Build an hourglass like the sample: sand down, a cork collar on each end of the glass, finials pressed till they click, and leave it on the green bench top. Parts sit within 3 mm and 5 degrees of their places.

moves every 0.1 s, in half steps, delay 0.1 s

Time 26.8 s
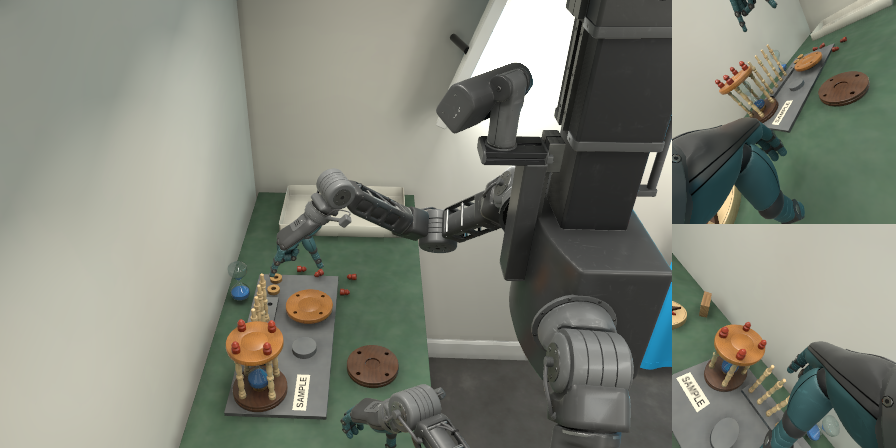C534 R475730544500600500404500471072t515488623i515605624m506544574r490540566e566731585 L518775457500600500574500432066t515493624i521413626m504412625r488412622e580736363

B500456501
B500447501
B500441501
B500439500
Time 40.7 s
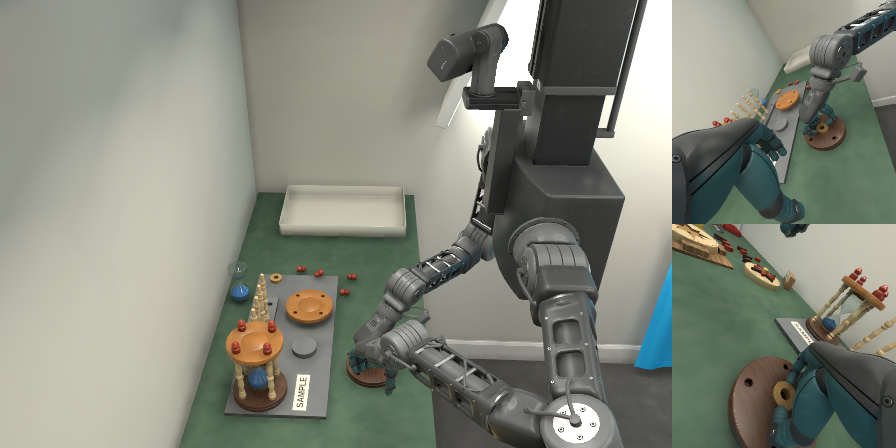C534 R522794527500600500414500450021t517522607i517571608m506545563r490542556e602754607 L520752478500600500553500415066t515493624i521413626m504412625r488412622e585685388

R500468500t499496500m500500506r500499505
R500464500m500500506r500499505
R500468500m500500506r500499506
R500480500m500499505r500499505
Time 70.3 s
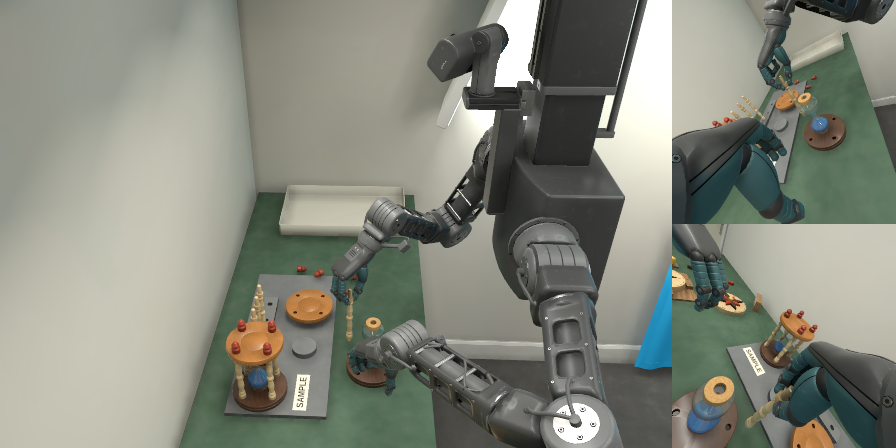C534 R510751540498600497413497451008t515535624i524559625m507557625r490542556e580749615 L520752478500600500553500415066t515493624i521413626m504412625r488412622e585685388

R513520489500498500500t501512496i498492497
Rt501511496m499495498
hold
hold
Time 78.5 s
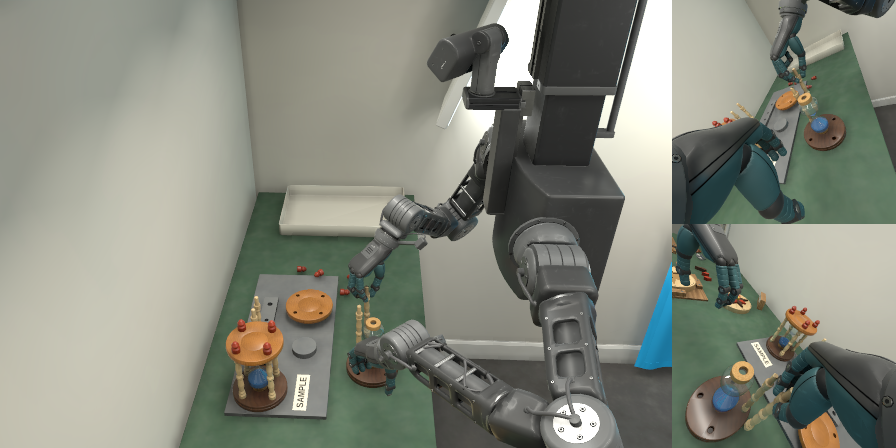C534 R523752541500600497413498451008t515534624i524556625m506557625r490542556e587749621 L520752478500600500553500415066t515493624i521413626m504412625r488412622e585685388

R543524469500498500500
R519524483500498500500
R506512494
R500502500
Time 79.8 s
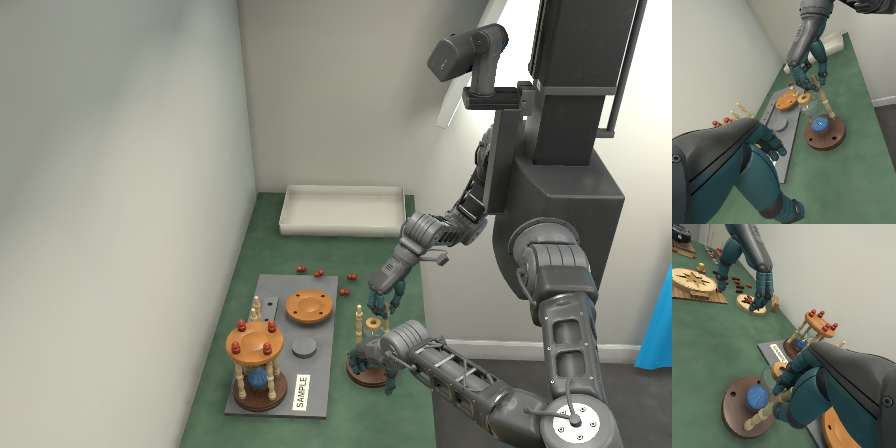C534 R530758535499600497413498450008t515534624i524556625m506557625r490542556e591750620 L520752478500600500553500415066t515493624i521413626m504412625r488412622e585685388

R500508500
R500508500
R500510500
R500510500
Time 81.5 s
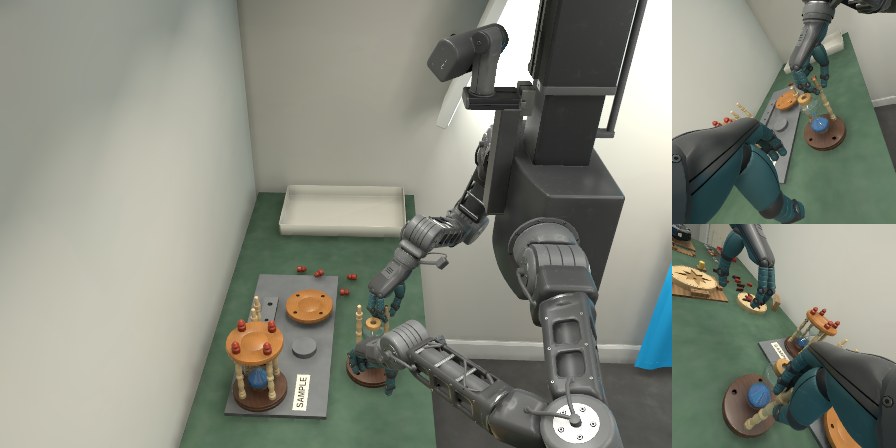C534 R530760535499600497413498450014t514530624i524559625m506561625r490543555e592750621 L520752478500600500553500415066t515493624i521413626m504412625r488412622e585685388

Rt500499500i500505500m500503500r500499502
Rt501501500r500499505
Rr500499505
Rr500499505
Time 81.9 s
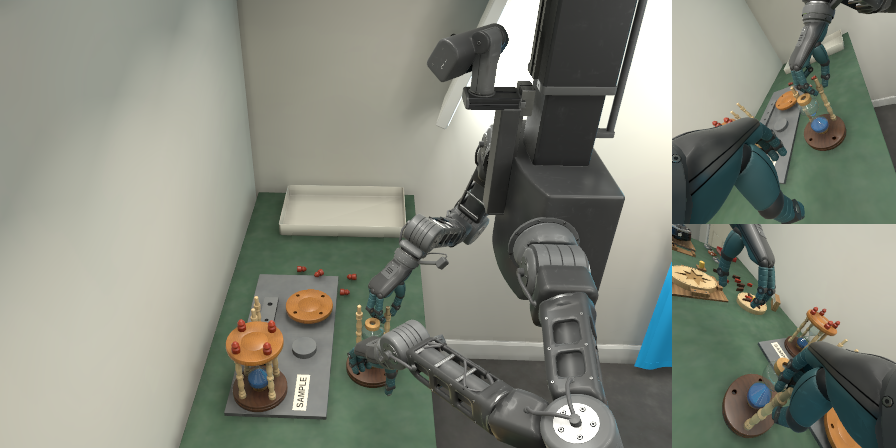C534 R530760535500600497413498450018t514530624i524563625m506563625r490542559e592750621 L520752478500600500553500415066t515493624i521413626m504412625r488412622e585685388

R500494500r500499503
R500472500r500499502
R496450500t500497500i500503500m500503500r500499502
R474442501r500499502
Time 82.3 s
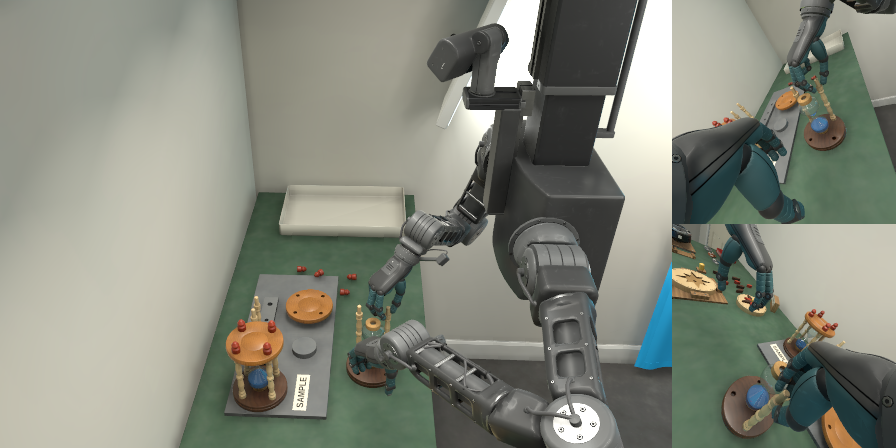C534 R530754535499600497413498450019t515530624i524564625m506564625r490541563e589750619 L520752478500600500553500415066t515493624i521413626m504412625r488412622e585685388

R450448504501502498500r500500503
R413466509501506498500r500500502
R381484512502508501500
R367490513502508501500
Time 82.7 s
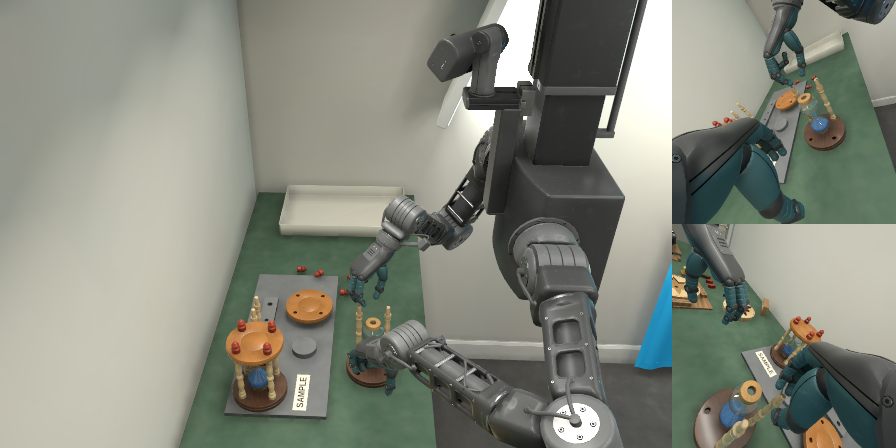C534 R516747537500600497412499452024t515527624i524566625m506566625r490540566e579749614 L520752478500600500553500415066t515493624i521413626m504412625r488412622e585685388

R367492513500508500500
R367492513500508500500
R367492513502510501500e427460480
R367492513502510501500e418446495
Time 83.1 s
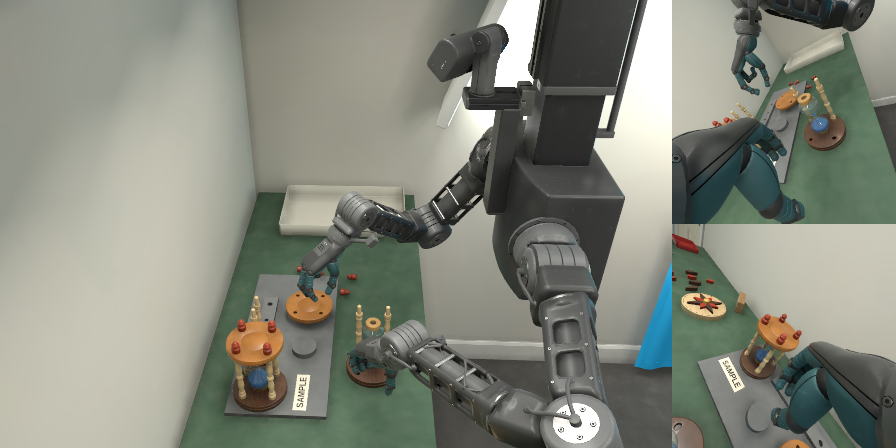C534 R483745540501600499409500459024t515527624i524566625m506566625r490540566e559741607 L520752478500600500553500415066t515493624i521413626m504412625r488412622e585685388

R368494511502508501500e416434506
R376494513501508503500e425430504
R391496510501506503500e436432503
R423512507501504503500e459454500
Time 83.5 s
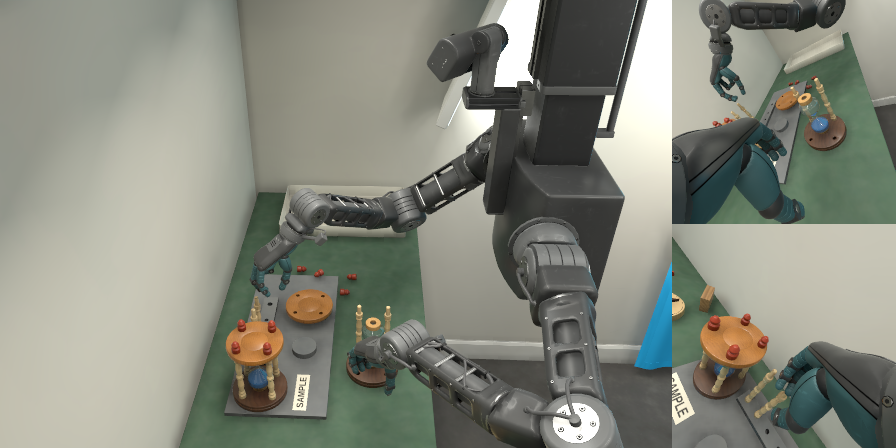C534 R456744542501600499407501464024t515527624i524566625m506566625r490540566e542726607 L520752478500600500553500415066t515493624i521413626m504412625r488412622e585685388

R455526507501504503500
R483522502
hold
hold
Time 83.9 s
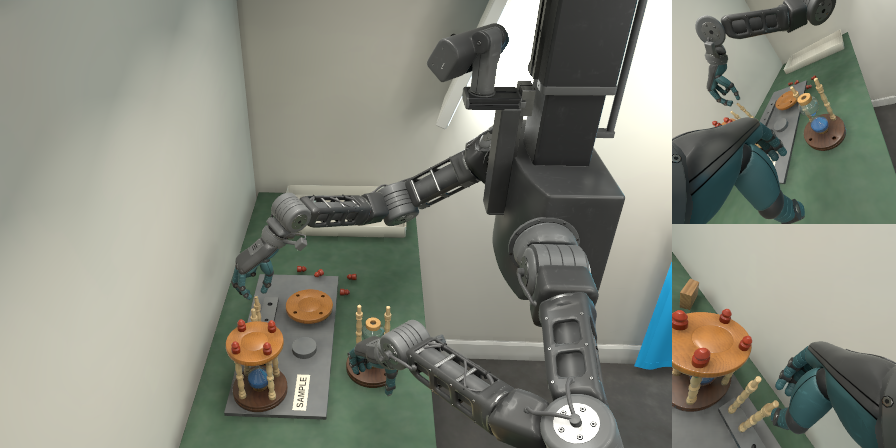C534 R450747543500600500406500465024t515527624i524566625m506566625r490540566e540724606 L520752478500600500553500415066t515493624i521413626m504412625r488412622e585685388

hold
R502518501
R499534502
R499538502
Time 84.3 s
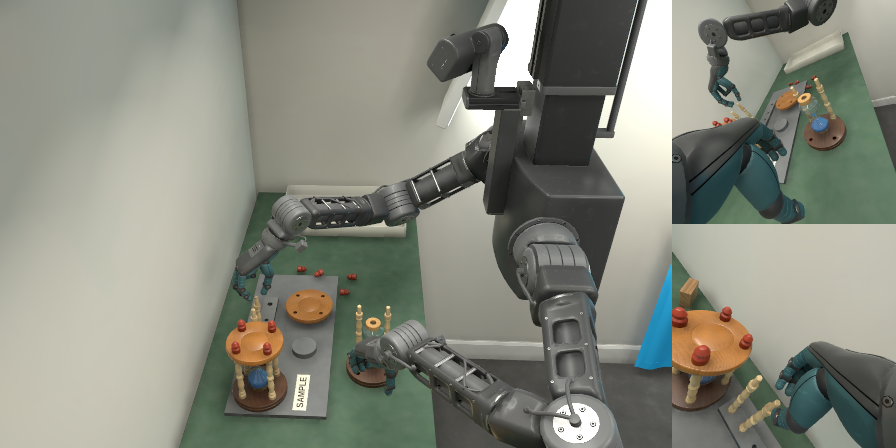C534 R450751543500600500406500465024t515527624i524566625m506566625r490540566e541725606 L520752478500600500553500415066t515493624i521413626m504412625r488412622e585685388

R500534500t500504501i500495500m500495500
R500532500
R500528500t500504500i500495500m500495500
R500516500t500506500i500495500m500495500
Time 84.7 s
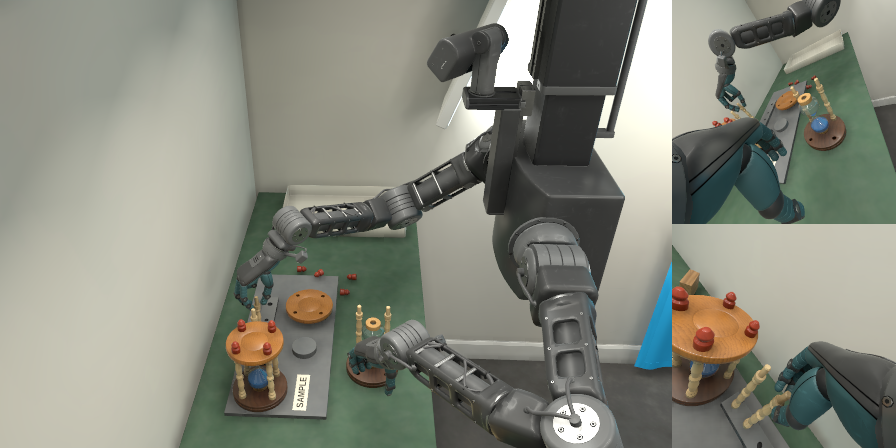C534 R450757543500600500406500465017t515530625i524562625m506562625r490540566e543727606 L520752478500600500553500415066t515493624i521413626m504412625r488412622e585685388

Ri500495500m500495500
R500500500t500505500i500495500m500495500
Rt501504499i499498499m500498499
Rt501511496i498496498m500496497r500500499
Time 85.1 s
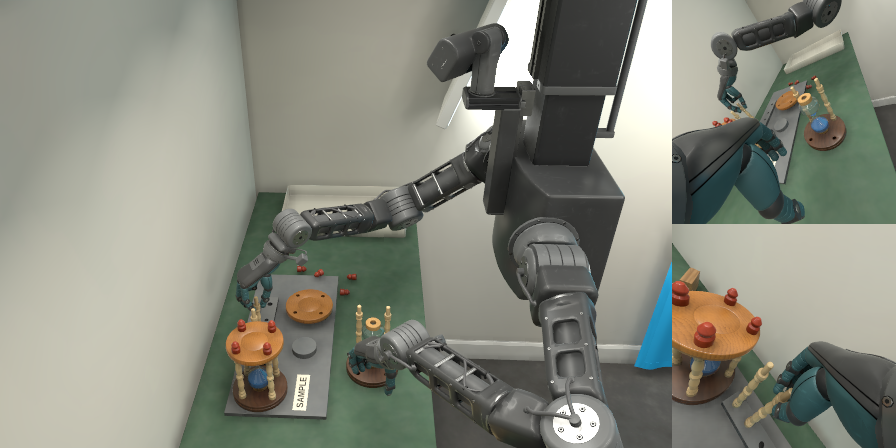C534 R450758543500600500406500465010t515533625i524558626m506558626r490540566e543727606 L520752478500600500553500415066t515493624i521413626m504412625r488412622e585685388

Rt502517494i498494497m500494496r500500497
R500496500t502518493i498492497m500493496
R500474500t502517494i498490497m500492497r500500497
R507454499r500500497
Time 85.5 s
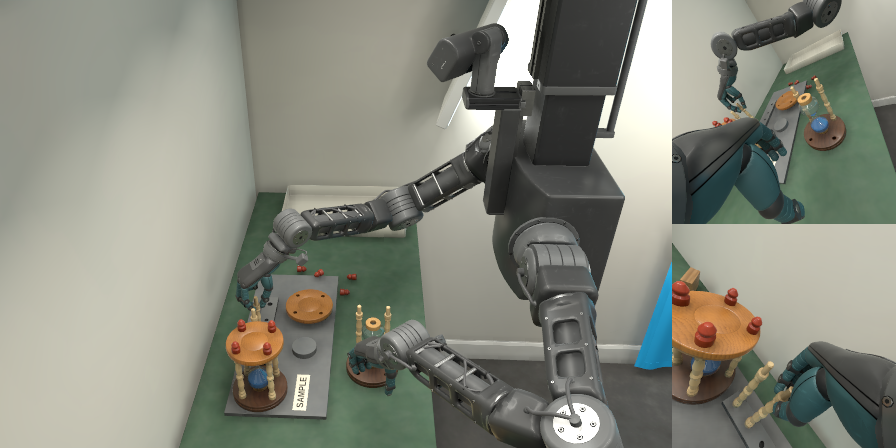C534 R450756543500600500406500465008t515535624i524559625m507559625r490540563e543727606 L520752478500600500553500415066t515493624i521413626m504412625r488412622e585685388

R537456495500498500500t501516495m499492497
R572472490500494500500r500500497
R595490486498492499500
R600500485498492499500t501516494r500501497
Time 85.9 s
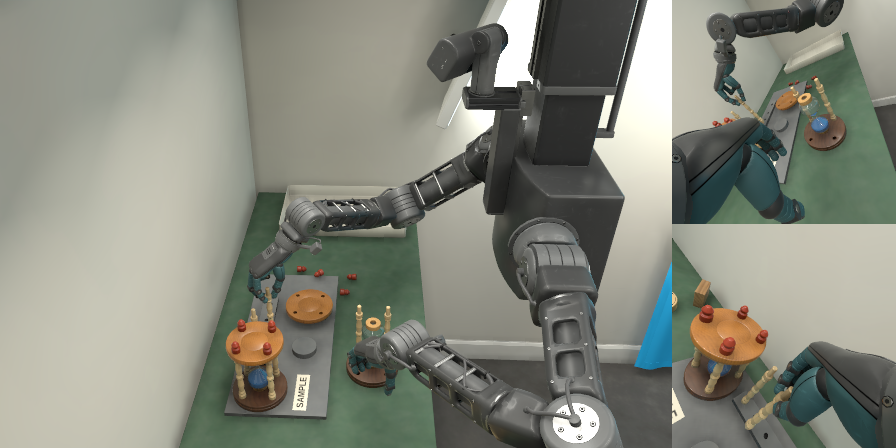C534 R463749541499600499407499462008t515535624i524559626m506558625r490540559e547730611 L520752478500600500553500415066t515493624i521413626m504412625r488412622e585685388

R600504478500492500500
R600506473500492500500
R599506466498492499500r500501499e533522514
R596506460498492499500
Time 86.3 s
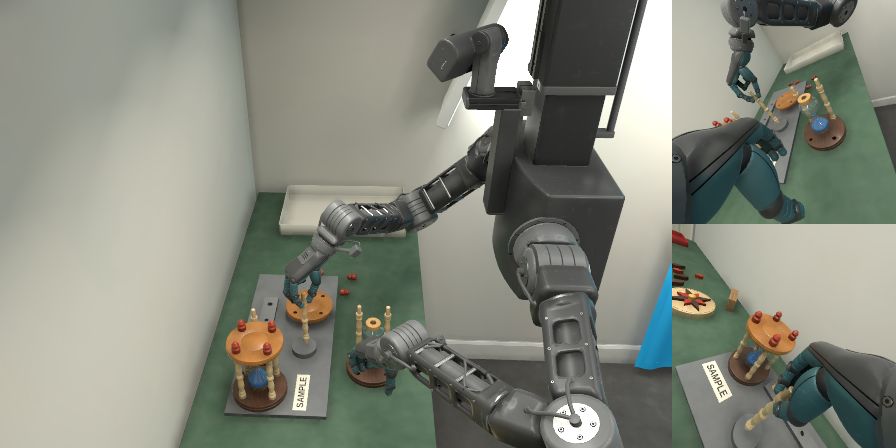C534 R485750536499600498410498457008t515535624i524559626m506558625r490542557e556737615 L520752478500600500553500415066t515493624i521413626m504412625r488412622e585685388

R590506454500492500500
R587504448500492500500r499501499
R583504446498492499500
R577508449498494499500
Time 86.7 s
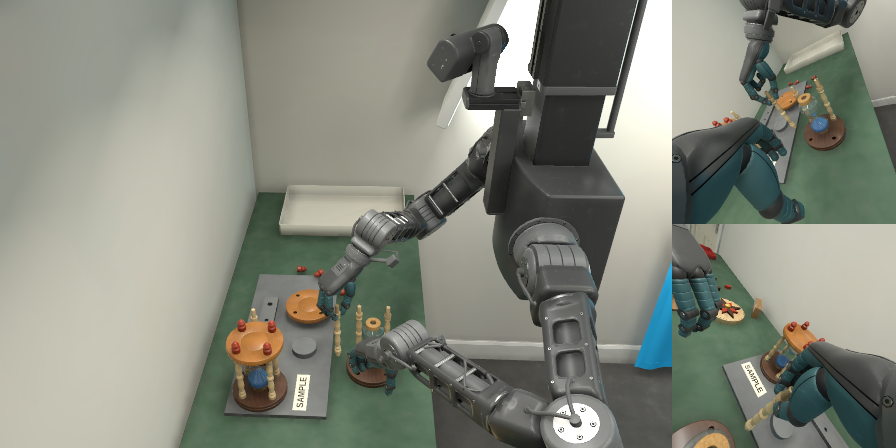C534 R502751526498600498412497452008t515535624i523559626m506558625r490543556e560740614 L520752478500600500553500415066t515493624i521413626m504412625r488412622e585685388

R555518462500496500500
R531526478500496500500
R511518492
R503508499
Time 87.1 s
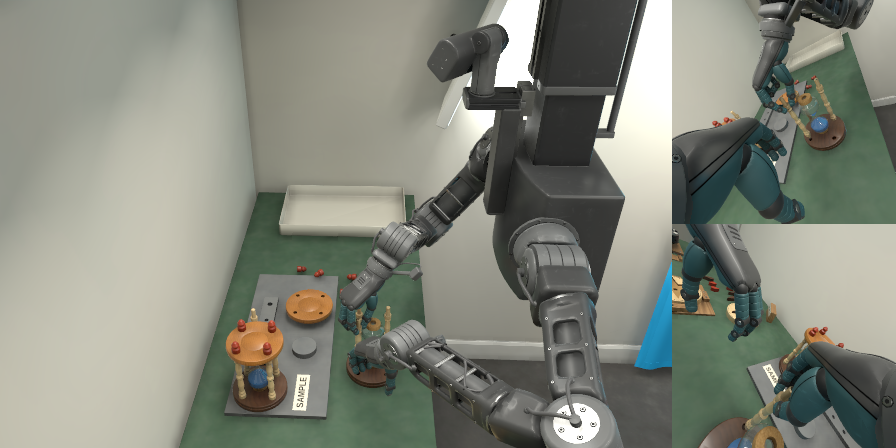C534 R513755519498600498414497449008t515535624i523559626m506558625r489543556e565744610 L520752478500600500553500415066t515493624i521413626m504412625r488412622e585685388

hold
R500500500
hold
R498502499
R496506495
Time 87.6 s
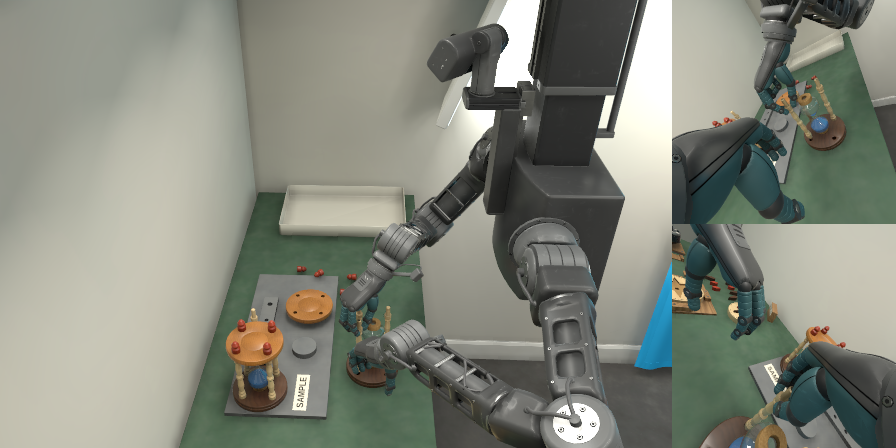C534 R513755519499600497414497449008t515535624i523559626m506558625r489543556e565744610 L520752478500600500553500415066t515493624i521413626m504412625r488412622e585685388

R496508495
R497508496
R498508499
R498508499
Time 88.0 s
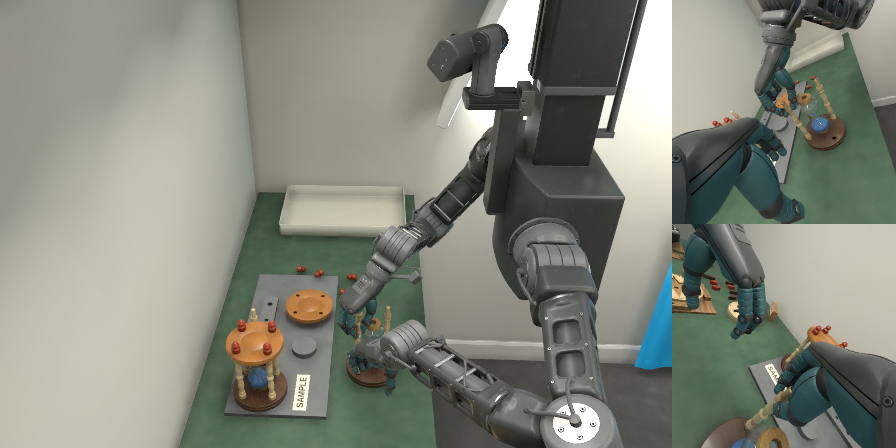C534 R512757518499600497414497449008t515535624i523559626m506558625r489543556e565744610 L520752478500600500553500415066t515493624i521413626m504412625r488412622e585685388

R500510500
R500510500
R500510500t500516495
R500510500
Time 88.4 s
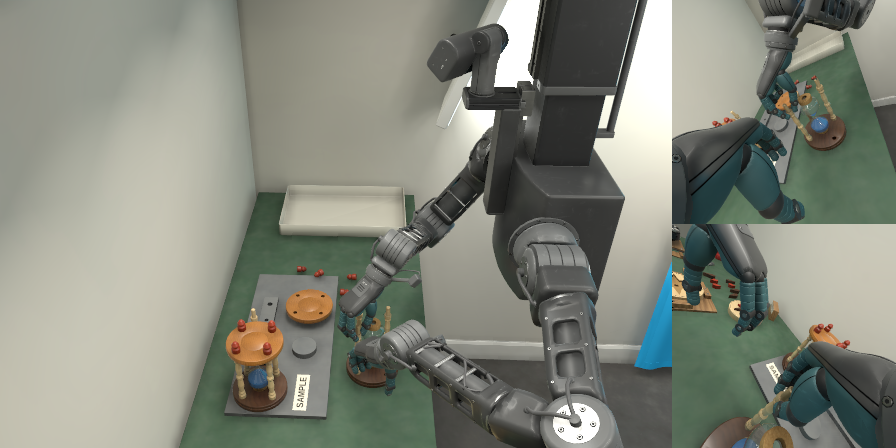C534 R512759518499600497414497449008t515535624i523559626m506558625r489543556e566744610 L520752478500600500553500415066t515493624i521413626m504412625r488412622e585685388

R500508500
R500500500
hold
hold
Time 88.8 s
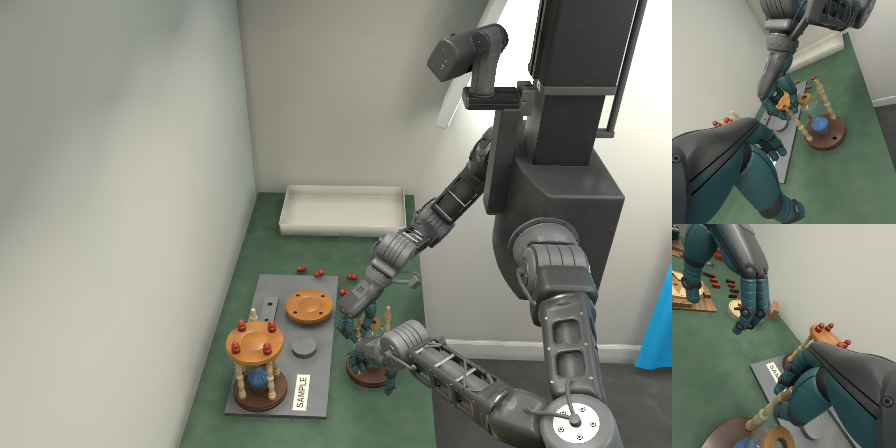C534 R512760518498600497414497449008t514535624i523558626m506558625r489543556e566744610 L520752478500600500553500415066t515493624i521413626m504412625r488412622e585685388

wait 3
Rt501512496i499493498m500495498
Rt500504499i500498499m500498499
R500500500t500499500i500501500m500501500
Rt500497500i500503500m500503500
Rt500496500i499504500m500504500
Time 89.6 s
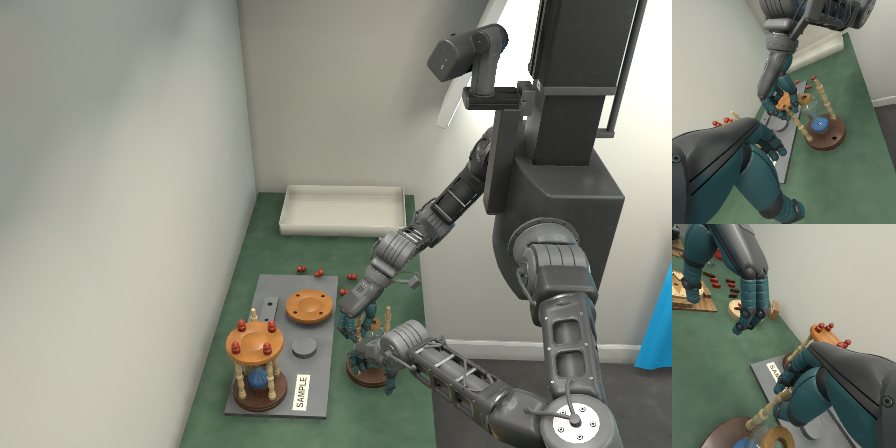C534 R512760518499600497414497449011t514533625i524560626m506559625r489543556e566744610 L520752478500600500553500415066t515493624i521413626m504412625r488412622e585685388

hold
Ri500503500m500502500r500499502
Rt501499500r500499505
hold
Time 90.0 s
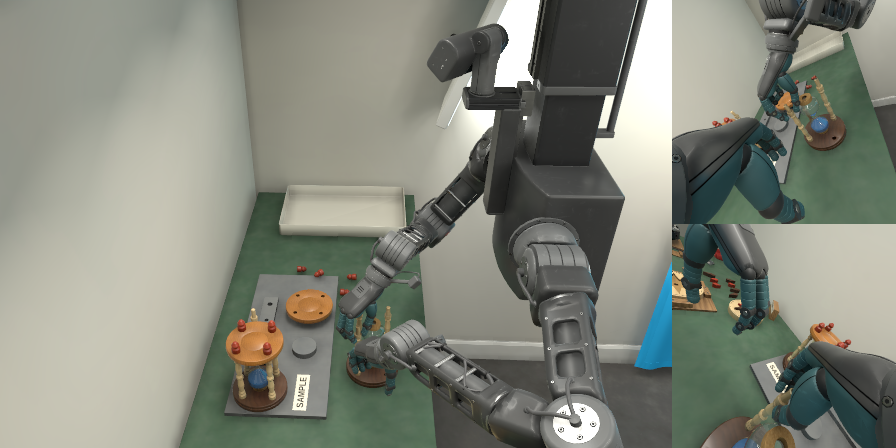C534 R512760518499600497414497449018t514530624i523563626m506563625r489542557e566744610 L520752478500600500553500415066t515493624i521413626m504412625r488412622e585685388

Rt501500500r501499505
R500494500r501499505
R502472501i500499500
R496450503t500497500i500503500m501504500r500499503
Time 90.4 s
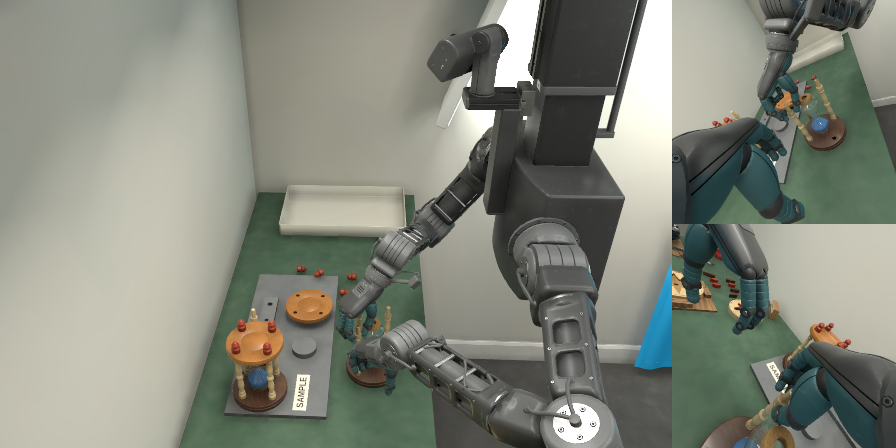C534 R512759518499600498414498449019t515530624i524564626m506563625r490541564e565744610 L520752478500600500553500415066t515493624i521413626m504412625r488412622e585685388

R476442510500504500500
R451446518501508498500
R416464531501514498500m500501500
R388482541501518498500
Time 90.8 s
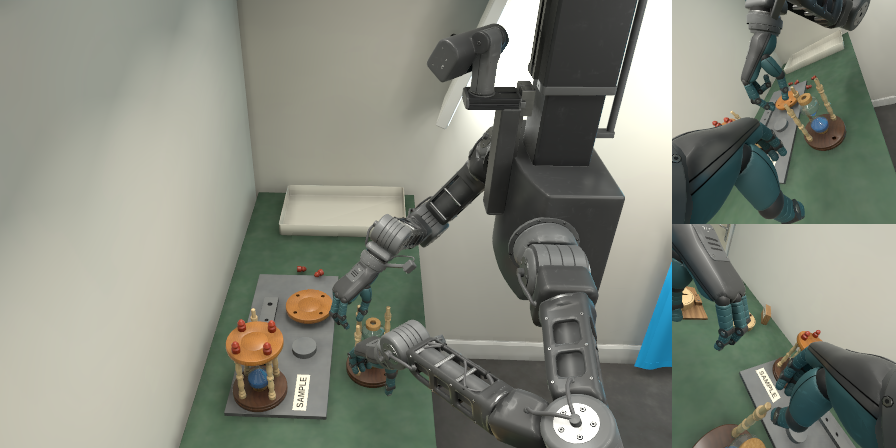C534 R507748520499600498412498452024t515527624i524567626m507567625r490540566e560742608 L520752478500600500553500415066t515493624i521413626m504412625r488412622e585685388

R375492547501520498500
R372492548502520501500
R372492541502522501500e443450503
R372492532502522501500e436440496
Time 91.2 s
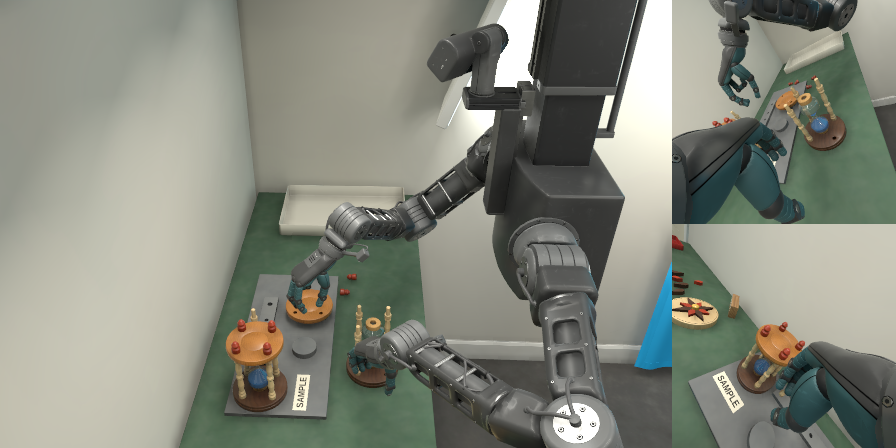C534 R477745531500600499406500467025t515527624i524567626m506567625r490540566e548732606 L520752478500600500553500415066t515493624i521413626m504412625r488412622e585685388

R378492514502520501500e445446472
R396496494500516500500e454454451
R428512485500510500500
R458524488501506503500
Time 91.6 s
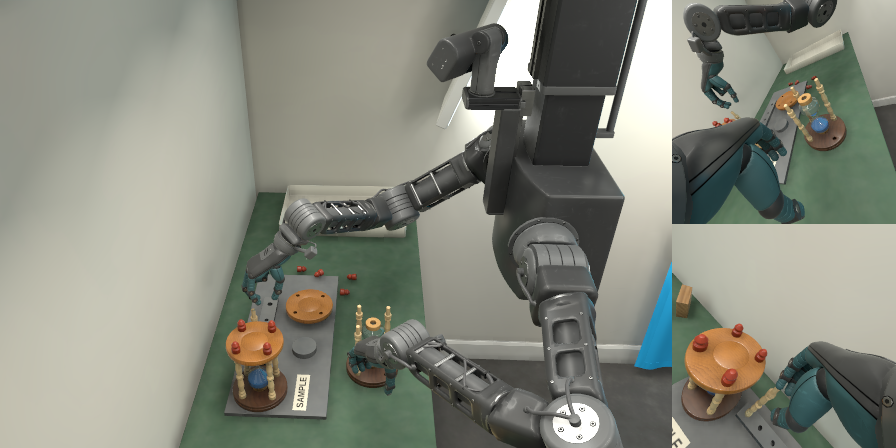C534 R455744534501600500402501479025t515527624i524567626m506567625r490540566e539723601 L520752478500600500553500415066t515493624i521413626m504412625r488412622e585685388

R483520493501504503500
R497508498
hold
hold
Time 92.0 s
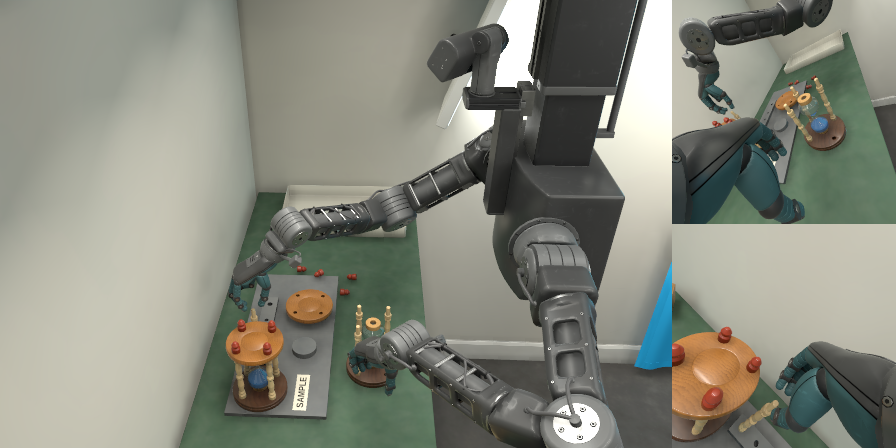C534 R449747532500600500402500482025t515527624i524567626m506567625r490540566e537722597 L520752478500600500553500415066t515493624i521413626m504412625r488412622e585685388

R500518500i500499500
R500534500
R500536500
R500532500t500505500i500494500m500495500
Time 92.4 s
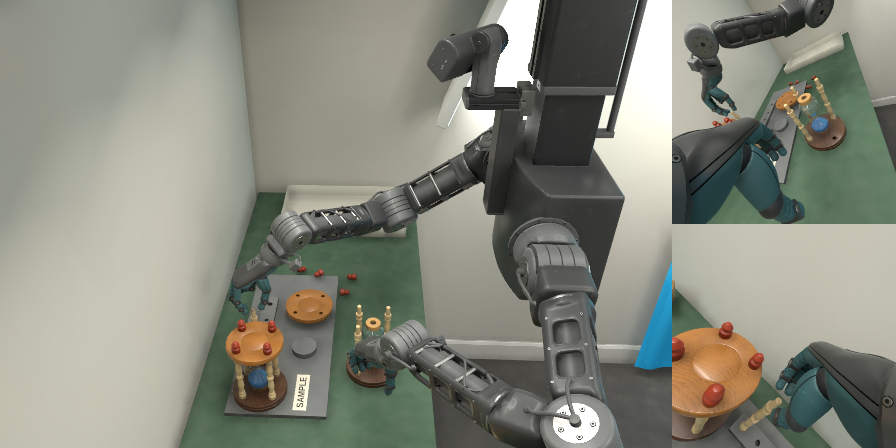C534 R449752532500600500402500482024t515527624i524566626m506567625r490540566e539724597 L520752478500600500553500415066t515493624i521413626m504412625r488412622e585685388

R500530500
R501528498t500505500i500494500m500495500
R500518500t500505500i500493500m500495500
Rt500504500i500494500m500495500
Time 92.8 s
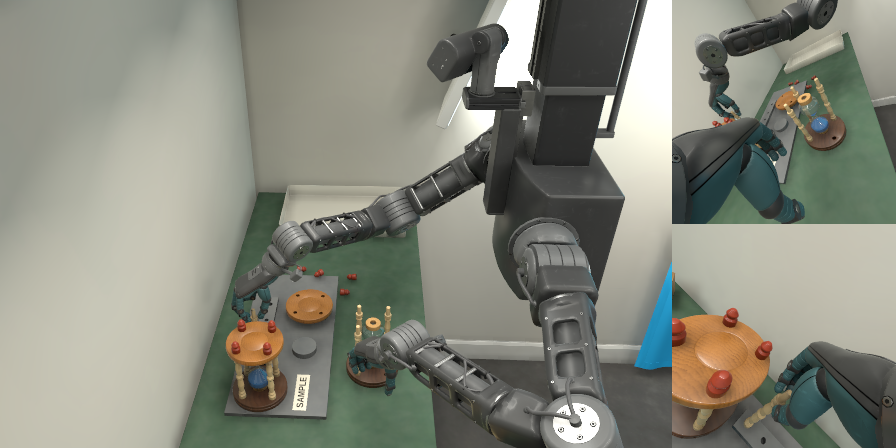C534 R449758532500600500402500482014t515532624i524560626m506562625r490540566e540725597 L520752478500600500553500415066t515493624i521413626m504412625r488412622e585685388

Rt501500500i500493499m500495500
Rt501505499i499497499m500498499
Rt501513496i499496498m499496498r500500498
Rt502520493i498494497m499495496r500500497
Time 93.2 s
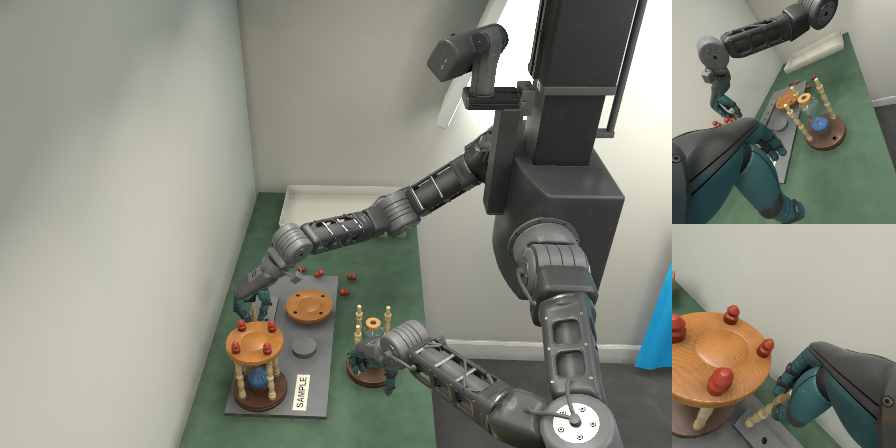C534 R449758532500600500402500482010t515532625i524556626m507558626r490540566e540725597 L520752478500600500553500415066t515493624i521413626m504412625r488412622e585685388

R500496500i498492496m499493496
R503474499i498490497m500491496r500500497
R509454500500498500500i498490497r500500497
R536458506500496500500t501516495
